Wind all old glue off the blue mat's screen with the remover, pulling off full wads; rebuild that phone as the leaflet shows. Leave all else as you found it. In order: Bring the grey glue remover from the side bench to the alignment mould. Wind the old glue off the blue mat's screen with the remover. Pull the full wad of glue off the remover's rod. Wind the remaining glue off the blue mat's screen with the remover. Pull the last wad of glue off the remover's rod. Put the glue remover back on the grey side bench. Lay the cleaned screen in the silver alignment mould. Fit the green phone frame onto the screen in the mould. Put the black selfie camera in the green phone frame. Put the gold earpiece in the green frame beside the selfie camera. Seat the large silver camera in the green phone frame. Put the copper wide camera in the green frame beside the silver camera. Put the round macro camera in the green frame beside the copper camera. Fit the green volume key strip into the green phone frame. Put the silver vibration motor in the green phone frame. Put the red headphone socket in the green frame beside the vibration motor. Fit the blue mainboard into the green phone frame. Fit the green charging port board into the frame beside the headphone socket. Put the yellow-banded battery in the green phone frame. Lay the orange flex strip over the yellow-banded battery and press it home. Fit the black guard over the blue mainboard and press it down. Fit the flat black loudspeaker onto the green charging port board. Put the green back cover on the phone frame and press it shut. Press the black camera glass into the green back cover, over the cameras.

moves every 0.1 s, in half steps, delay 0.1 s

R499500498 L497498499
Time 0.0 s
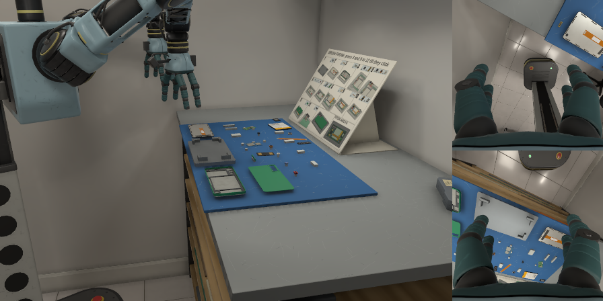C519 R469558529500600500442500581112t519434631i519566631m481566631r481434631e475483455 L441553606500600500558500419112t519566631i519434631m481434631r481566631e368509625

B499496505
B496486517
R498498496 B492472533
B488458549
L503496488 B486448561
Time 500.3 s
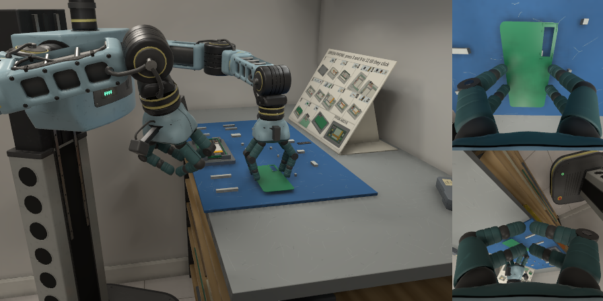C519 R483564409514594531409500542004t519490609i519510609m481509609r481490609e400527382 L528591472500600500598500520059t519537631i519463631m481462631r481537631e497531542

hold
hold
Lt500495500i500505500m500505500r500495500
hold
Lt500495500
Lt500499500i500505500m500505500r500495500
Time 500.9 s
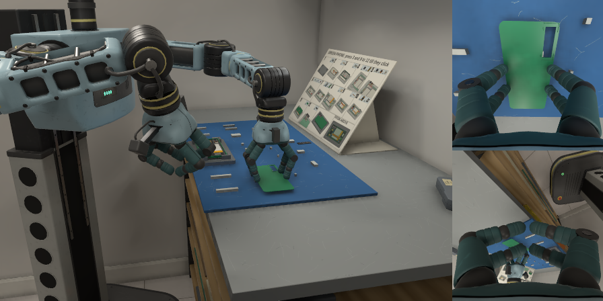C519 R483564409514594531409500542004t519490609i519510609m481509609r481490609e400527382 L528592472500600500598500520055t519535631i519464631m481464631r481536631e497531542

Li500505500m500505500r500495500
Li500505500m500505500r500495500
Li500505500m500505500r500499500
Li500505500m500505500
Li500505500m500505500
Li500505500m500505500r500499500
Lt500499500i500505500m500505500
Li500502500m500501500r500499500
Lt500495499i500507498m500507498r500493499
Lt500491499i500514497m500514497r500486498
Lt500488498i500519495m500519495r500481496
Lm500519496
Li500519496
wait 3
L499498503
L499494503
L499482503
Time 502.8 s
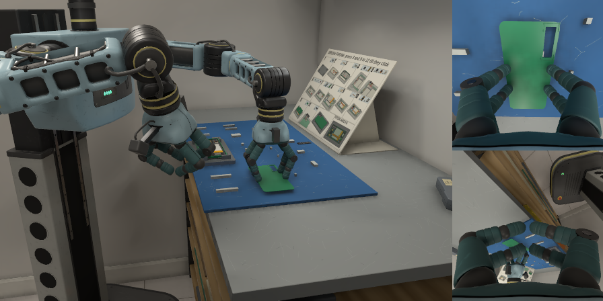C519 R483564409514594531409500542004t519490609i519510609m481509609r481490609e400527382 L528592472500600500598500520051t519535631i519468631m481467631r481535631e497531542

L499470503
L497460504
L497458504
L497464504
L499478503
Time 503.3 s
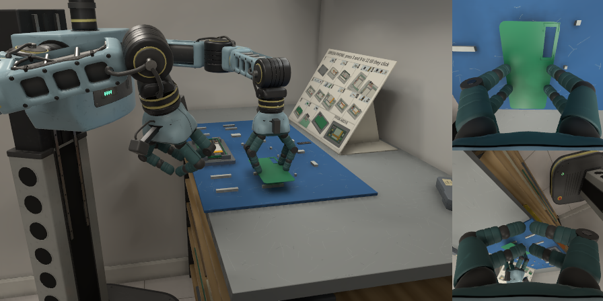C519 R483564409514594531409500542004t519490609i519510609m481509609r481490609e400527382 L528586472500600500598500520051t519535631i519468631m481467631r481535631e497529543

hold
hold
hold
L484498518
L467498538
L447496565
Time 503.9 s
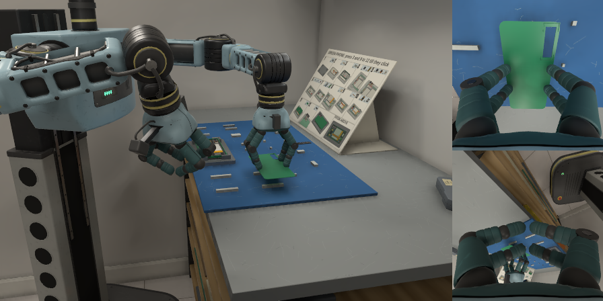C519 R483564409514594531409500542004t519490609i519510609m481509609r481490609e400527382 L528584472500600500598500520051t519535631i519468631m481467631r481535631e497528543

L432496585
L419494600
L413496607e506494621
L408496610e498494618
L409496612e489494613
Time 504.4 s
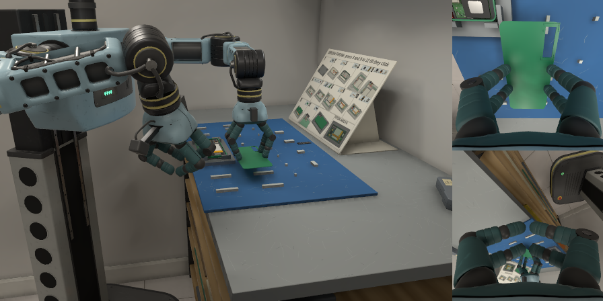C519 R483564409514594531409500542004t519490609i519510609m481509609r481490609e400527382 L515583488502600499598499520051t519535631i519468631m481467631r481535631e501527564

L407496612e481496611
L409496612501498502500
L411500606
L420504598
L438516576502500504500
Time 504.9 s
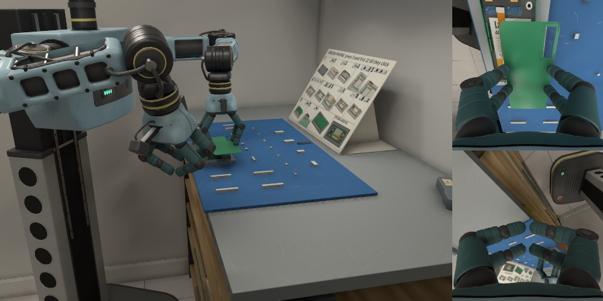C519 R483564409514594531409500542004t519490609i519510609m481509609r481490609e400527382 L497583510502600499598498521051t519535631i519468631m481467631r481535631e497526588

L458528551
L477526526
hold
hold
hold
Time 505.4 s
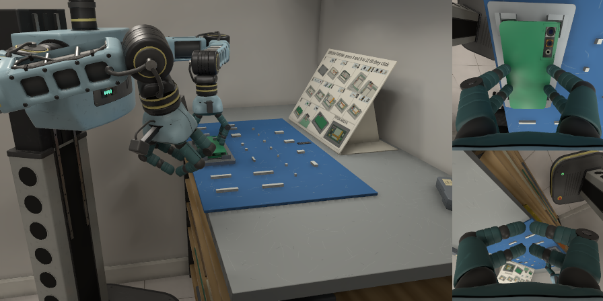C519 R483564409514594531409500542004t519490609i519510609m481509609r481490609e400527382 L489587520501600499598499521051t519535631i519468631m481467631r481535631e493528597

hold
L500502504500502500500
L503506505
hold
hold
hold
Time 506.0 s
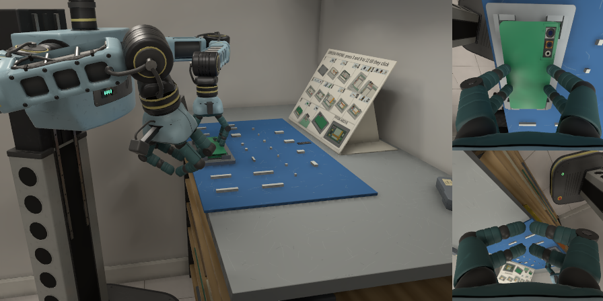C519 R483564409514594531409500542004t519490609i519510609m481509609r481490609e400527382 L489587521500600499598500520051t519535631i519468631m481468631r481535631e493528597

hold
Lr500482497
Lt500492499i500513498m500513498r500487498
Lt500498500i500503500m500503500r500496500
Lt500502500i500496500m500496500r500502500
Li500494500m500495500r500503500
Lt500503500i500494500m500494500r500503500
Li500497500m500497500
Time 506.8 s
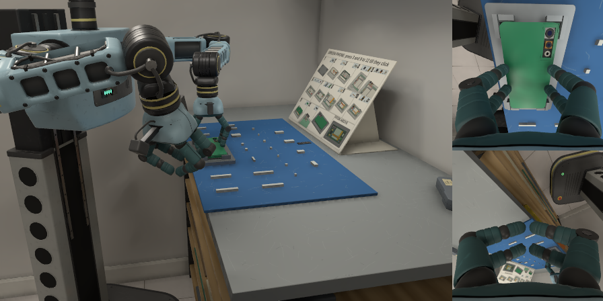C519 R483564409514594531409500542004t519490609i519510609m481509609r481490609e400527382 L489587521500600499598500520056t519537631i519464631m481464631r481537631e493528597

Lt500501500r500501500
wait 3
L498494501
L498490501
L498482501
L498480501
L499484503
